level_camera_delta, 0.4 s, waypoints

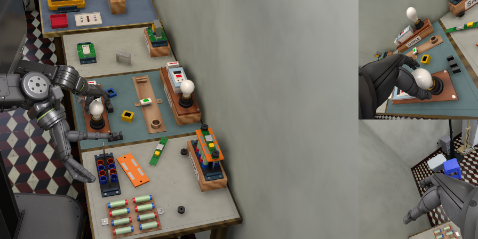R -130 810 671, 92 39 -2, -20 44 -88, 81, tips 13 -10 103, 18 89 104, 3 90 105, -11 90 102, -24 88 86. L -229 1236 1263, 1 100 -1, -81 0 -59, 70, tips 13 2 104, 20 -80 105, 5 -81 105, -8 -34 56, -17 -33 50. Base. Camera 1339, 5 71 70, 100 -6 0

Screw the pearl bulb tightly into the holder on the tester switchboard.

R500500500 L498500501501488501501t500501500i501501500m500500500r500500499l500500500 B500500500
